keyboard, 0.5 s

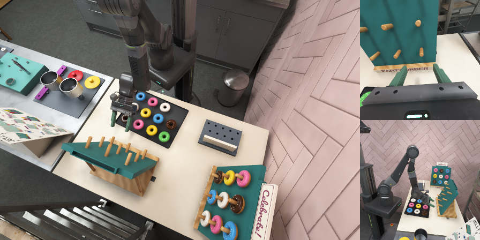R -297 776 317, -26 55 -79, -94 4 34, 69. Base. Camera 888, -1 91 41, 100 1 0

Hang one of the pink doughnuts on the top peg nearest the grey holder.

> d21 f9 w18 i19 q1 l9
